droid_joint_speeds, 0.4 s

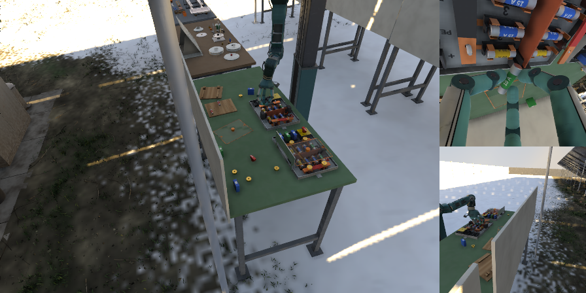R joints -73 -5 112 -11 -113 -16, 201 311 938, 18 51 -84, -1 86 52, 19, tips 0 -19 152, 15 9 152, -15 9 152. Torso joints 834. Base. Camera 408 1679 1890, 6 -72 -69, -100 1 -9

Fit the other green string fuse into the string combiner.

[-0.01, 0.15, -0.15, 1.21, -0.03, 1.91, 0.89, 0.000, 0.000, 0.000, 0.000, 0.000, 0.000, 0.000, 0.000, 0.000, 0.000, 0.000, 0.000, 0.000]
